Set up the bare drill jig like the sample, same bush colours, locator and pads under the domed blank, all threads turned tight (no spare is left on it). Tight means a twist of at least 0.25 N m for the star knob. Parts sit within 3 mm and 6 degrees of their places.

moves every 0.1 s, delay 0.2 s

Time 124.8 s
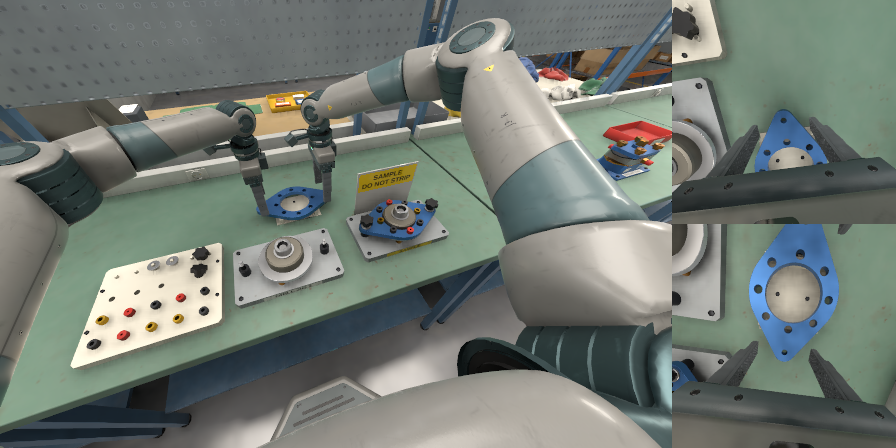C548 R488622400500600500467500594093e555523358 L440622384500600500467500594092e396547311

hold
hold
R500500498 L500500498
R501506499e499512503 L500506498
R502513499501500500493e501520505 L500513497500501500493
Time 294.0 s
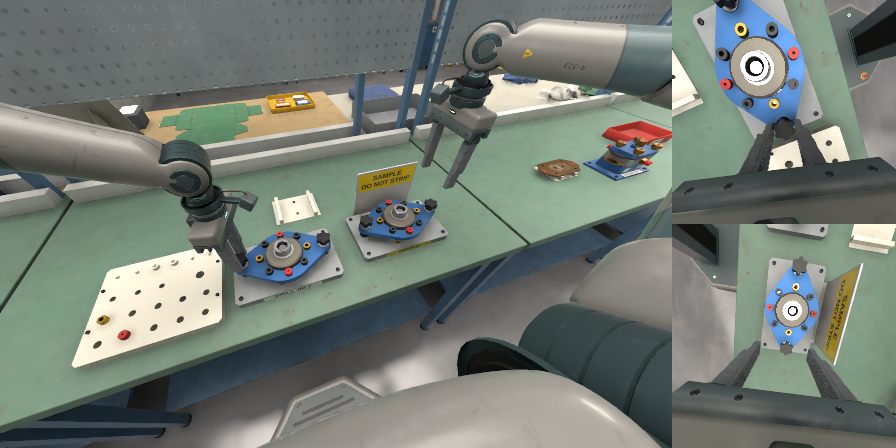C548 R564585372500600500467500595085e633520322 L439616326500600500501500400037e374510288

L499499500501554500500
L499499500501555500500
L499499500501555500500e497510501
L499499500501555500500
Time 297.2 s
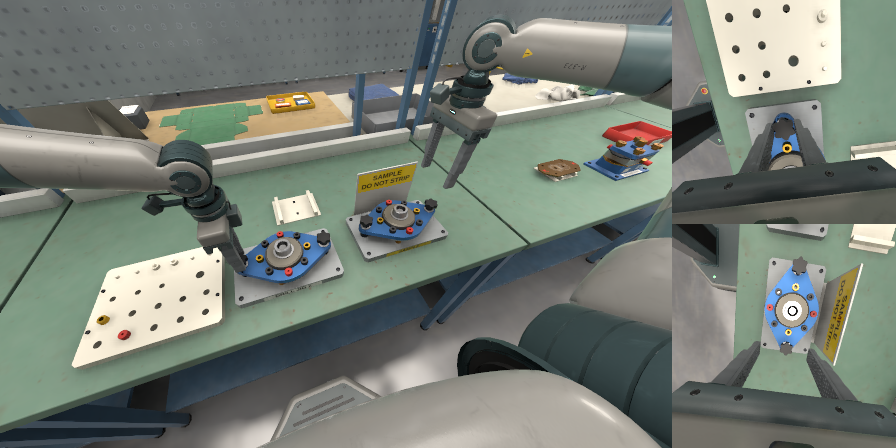C548 R564585372500600500467500595085e633520322 L440616326499600500467500595037e369522289

L500499500501512499500
L500499500501512500500e500500500
L500499500501512500500
L500499500501511500500
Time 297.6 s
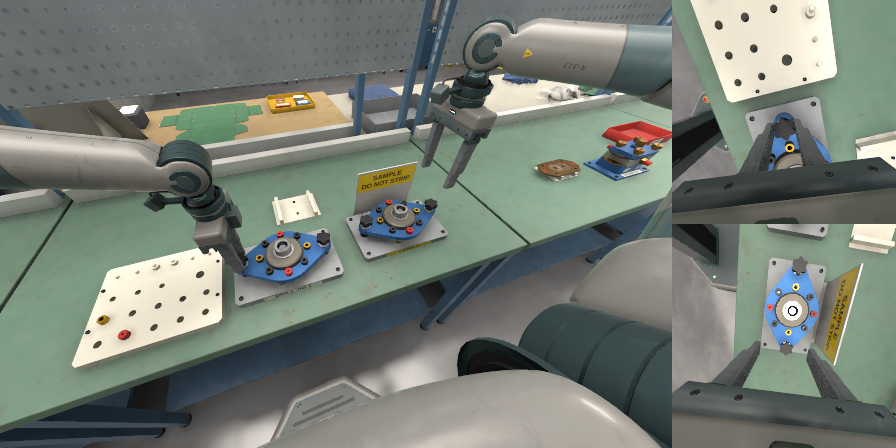C548 R564585372500600500467500595085e633520322 L440616327500600500478500598037e368523289

L500499500501511500500
L500499499500498500500
hold
hold
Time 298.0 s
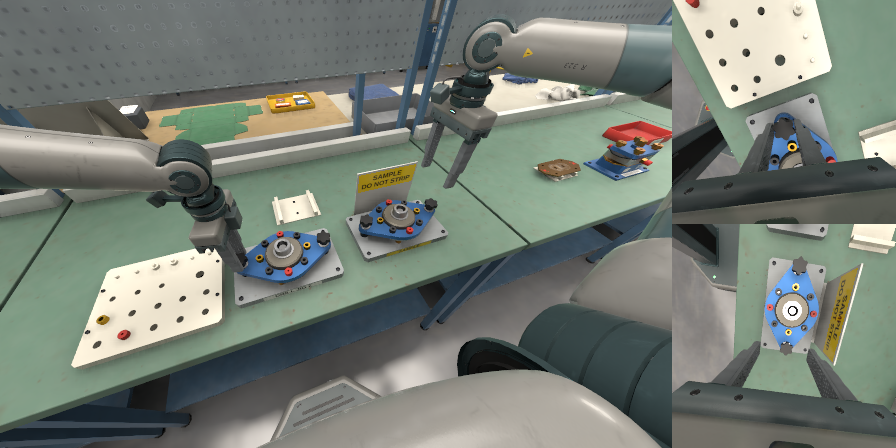C548 R564585372500600500467500595085e633520322 L440616327500600500489500599037e368523289

hold
hold
L499499499500505500500
L499499499500510500500
hold
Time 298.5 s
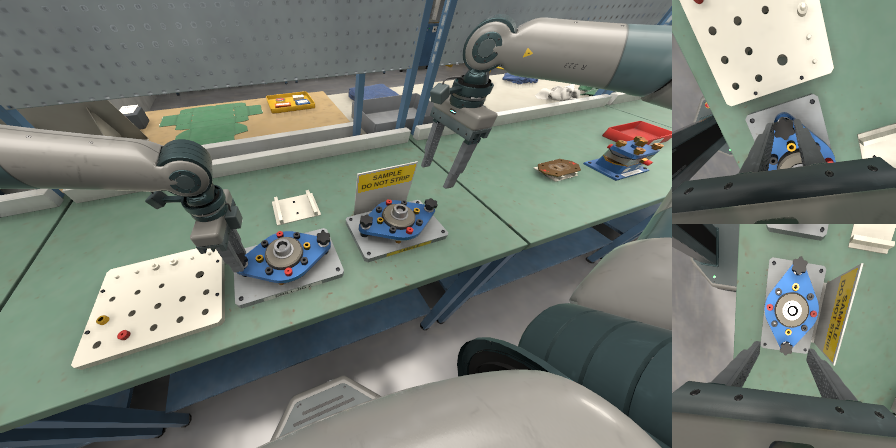C548 R564585372500600500467500595085e633520322 L440616326500600500484500599037e368523289

hold
L499499499500504500500
hold
hold
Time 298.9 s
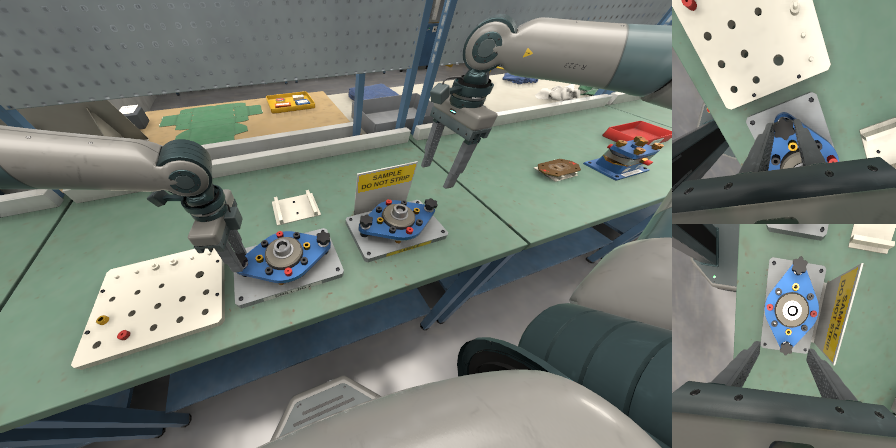C548 R564585372500600500467500595085e633520322 L440616326500600500491500600037e368523289

hold
L499499499501502500514
hold
hold
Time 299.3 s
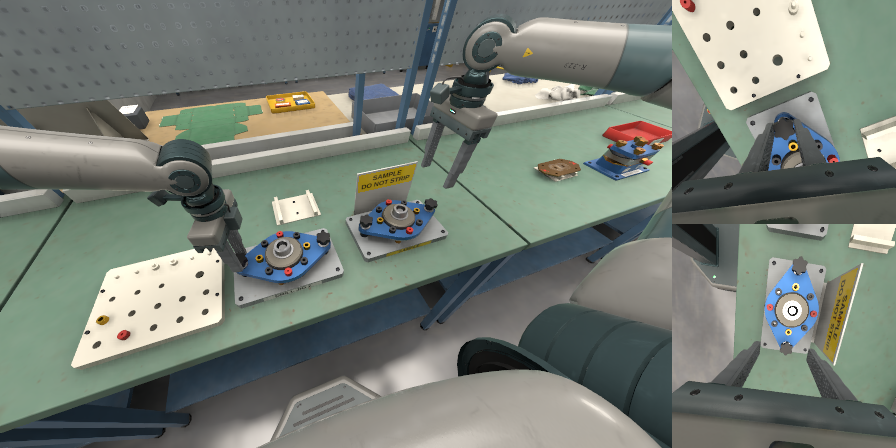C548 R564585372500600500467500595085e633520322 L440616326500600500492500600038e368523289

hold
L500494498
L500484498
L498471498500500500540
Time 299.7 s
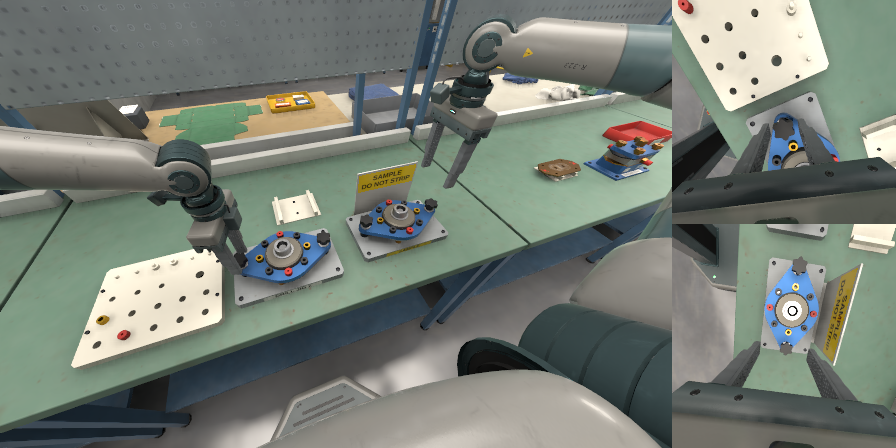C548 R564585372500600500467500595085e633520321 L439616326500600500493500600051e368523288

L496462497500500500540e498478489
L489454495500500500540e494474482
L481448492500500500530e488474474
L475449491e485477470
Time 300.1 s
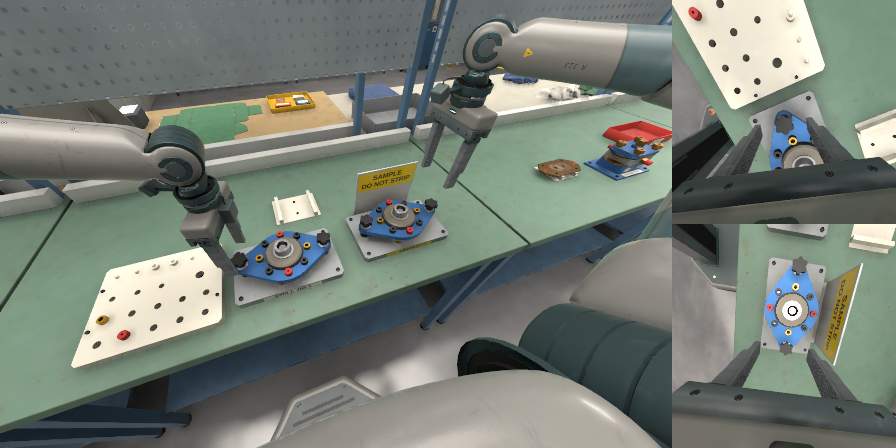C548 R564585372500600500467500595085e633520321 L439609326500600500493500600091e367519286

L476455490
L482468492
L490482495
hold
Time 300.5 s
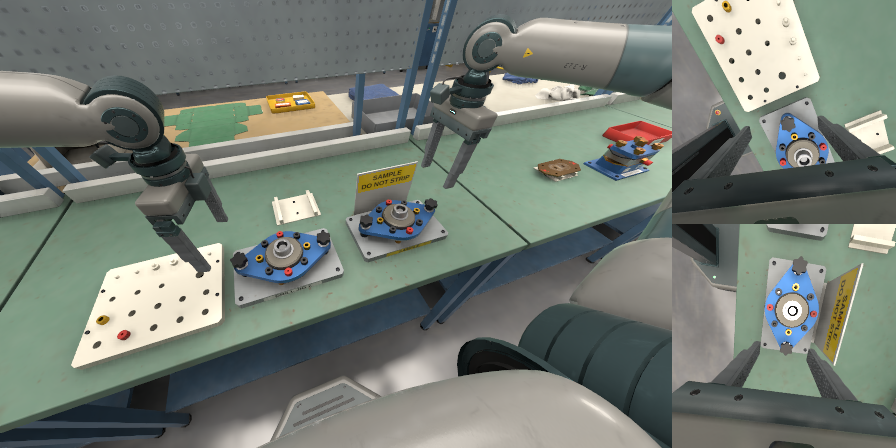C548 R564584372500600500467500595085e633520322 L432591324500600501493499600121e362510275

hold
hold
hold
hold
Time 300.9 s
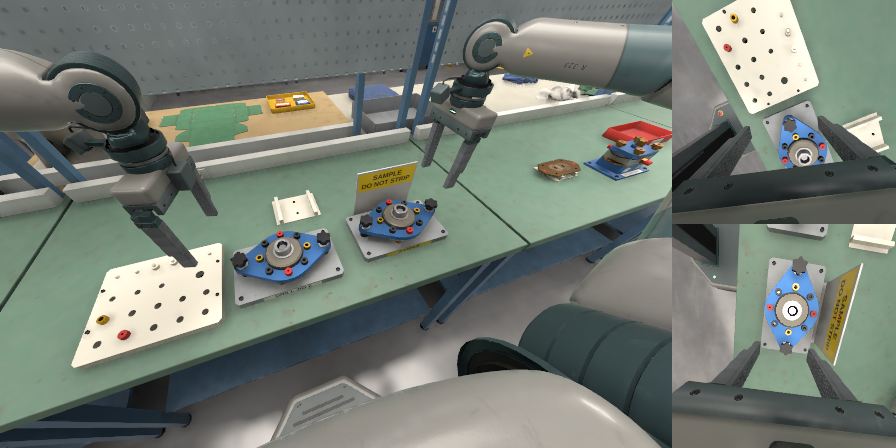C548 R564585372500600500467500595085e633520321 L430588323500600500493500600121e362509274

hold
hold
hold
hold
